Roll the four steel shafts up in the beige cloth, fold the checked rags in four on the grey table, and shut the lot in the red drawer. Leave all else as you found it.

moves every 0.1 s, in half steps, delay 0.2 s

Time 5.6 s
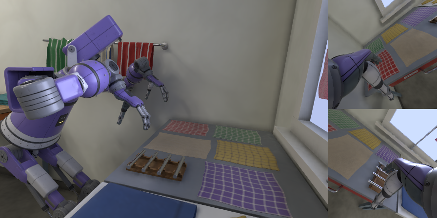C513 R479564447500600500596500473096t515488623i521606624m504606625r487607622e427532386 L497556554500600500404500528096t515512623i521394624m504394625r487393622e441548615

hold
hold
hold
R501502499t500501500i500499500m500499500r500499500
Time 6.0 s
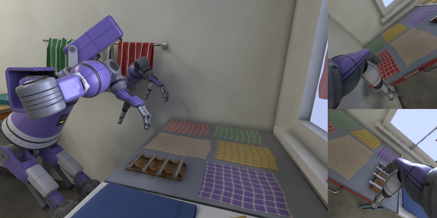C513 R480564448500600500596500473096t515488623i521606624m504606625r487607622e427532386 L497556555500600500404500527096t515512623i521394624m504394625r487393622e441548616

R501504496t500506501i500494501m500493500r500493500
R503506491t500512501i500489501m500488500r500488500
R504508487t500515501i500486501m500488500r500488500
R507512484t500513500i500488500m500488500r500488500
R508514480t500512500i500489500m500488500r500488500
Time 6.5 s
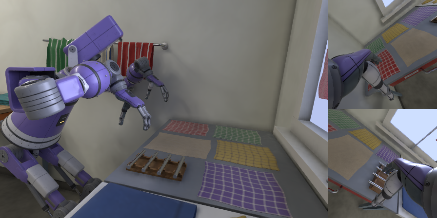C513 R480565447500600500596500473084t515497624i521596626m504597625r488597622e426533385 L497556555500600500404500527096t515512623i521394624m504394625r487393622e441548616

R511516477t500513500i500489500m500488500r500488500
R509518476t500513500i500488500m500488500r500488500
R511520474t500511500i500488500m500488500r500488500
R512520473t500501500i500498500m500499500r500494500
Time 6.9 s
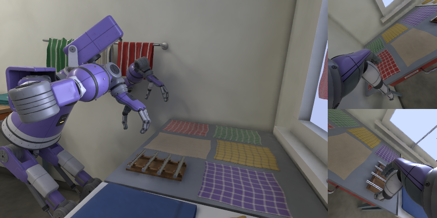C513 R482568443500600500596500473053t515513624i521581626m504582625r488582622e423535383 L497556555500600500404500527096t515512623i521394624m504394625r487393622e441548616

R511520474t501511498i500493499m500496499r500496500
R509520476t500502500i500498500m500497500r500498500
R510522479500502500500t500505499i500495499m500497499
R508526480t501513497i500490498m500494499
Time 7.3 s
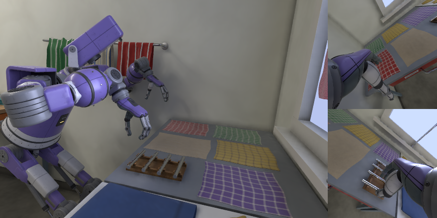C513 R484572437500600500596500473035t515523624i521572625m504575625r488573622e419538381 L497556555500600500404500527096t515512623i521394624m504394625r487393622e441548616

R507528484t500501500i500499500m500499500
R505530489t499495501i500504501
R503530494t499491502
R501528499
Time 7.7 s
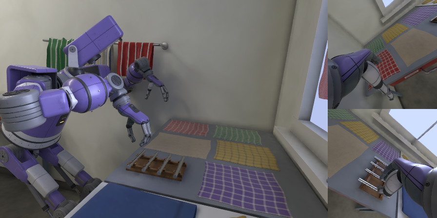C513 R486577434500600500596500472024t516529623i521567625m504570625r488572622e417540380 L497556555500600500404500527096t515512623i521394624m504394625r487393622e441548616

R499522501
R499518501
R500512500
R500508500
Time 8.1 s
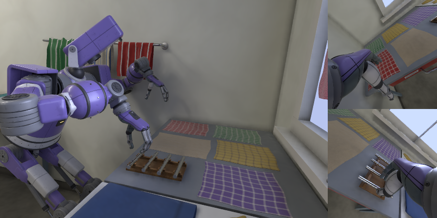C513 R486582433500600500596500472034t515523624i521571625m504571625r488572622e416543380 L497556555500600500404500527096t515512623i521394624m504394625r487393622e441548616

hold
hold
hold
hold
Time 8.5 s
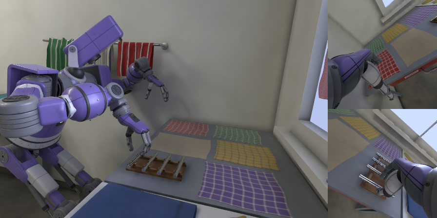C513 R486584433500600500596500472034t515523624i521571625m504571625r488572622e416543380 L497556555500600500404500527096t515512623i521394624m504394625r487393622e441548616

hold
R500502500
R500506500
R500512500
R500516500
R500520500
R500522500
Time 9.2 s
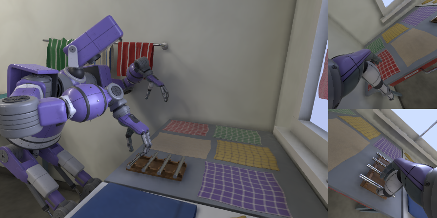C513 R486585433500600500596500472034t515523624i521571625m504571625r488572622e416544380 L497556555500600500404500527096t515512623i521394624m504394625r487393622e441548616

R500522500
R500518500
R500512500
R500508500
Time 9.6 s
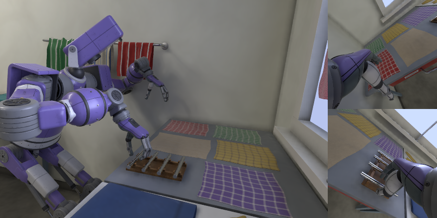C513 R486590433500600500596500472034t515523624i521571625m504571625r488572622e416546380 L497556555500600500404500527096t515512623i521394624m504394625r487393622e441548616

hold
hold
hold
Rt500506500i500495500m500496500r500495500
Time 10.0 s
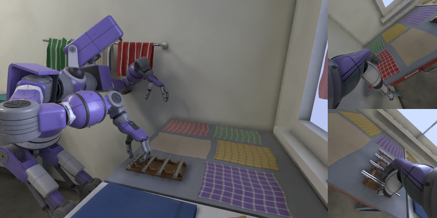C513 R486591433500600500596500472034t515523624i521571625m504571625r488572622e415546380 L497556555500600500404500527096t515512623i521394624m504394625r487393622e441548616

hold
Ri500495500m500496500r500495500
Rt500504500i500495500m500496500r500495500
Rt500504500i500495500m500496500r500495500
Ri500494500m500496500r500495500
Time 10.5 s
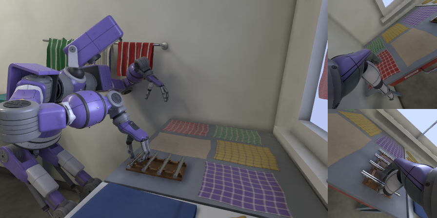C513 R486591433500600500596500472023t515528624i521566625m504567625r488566622e415546380 L497556555500600500404500527096t515512623i521394624m504394625r487393622e441548616

Rt500504500i500494500m500496500r500495500
Rt500504500i500494500m500496500r500495500
Rt500504500i500499500m500496500r500494500
Rt500499500m500496500r500494500
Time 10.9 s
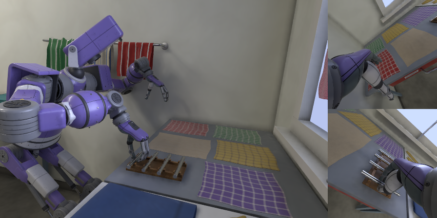C513 R486591433500600500596500472013t515533624i521560626m504562625r488560622e415546380 L497556555500600500404500527096t515512623i521394624m504394625r487393622e441548616

Rm500495500r500500499
Rt500503499i500497499m500501500r500497499
Rt501512497i500493498m500499499
Rt501518495i499490497m500497498r500497499
